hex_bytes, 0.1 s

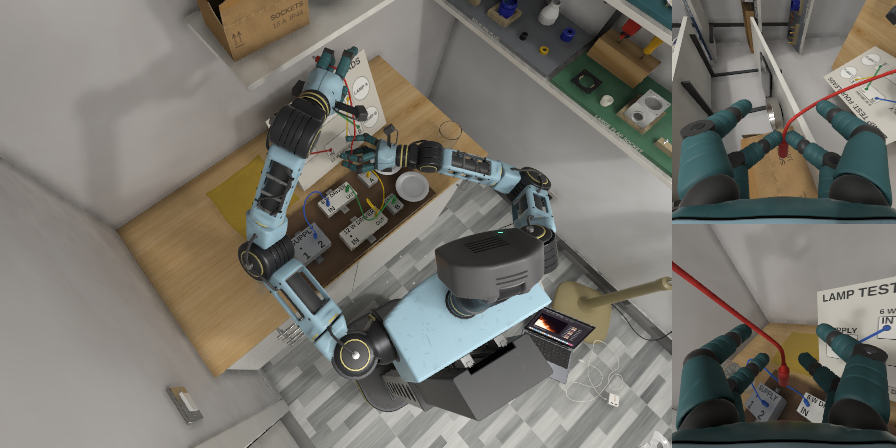R 35 935 565, -98 15 15, 20 40 89, 66, tips 19 -41 131, 19 41 131, -19 25 131, -19 -25 131. L 8 601 550, 32 34 88, -19 94 -29, 66, tips 19 41 131, 19 -41 131, -19 -9 127, -19 9 127. Base. Camera 1260, 0 94 35, 100 0 0

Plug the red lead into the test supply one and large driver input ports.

80080080080080080067E80080080080080080080080080080080080080080080080080080067F800800800800800800800800800800800800800800800
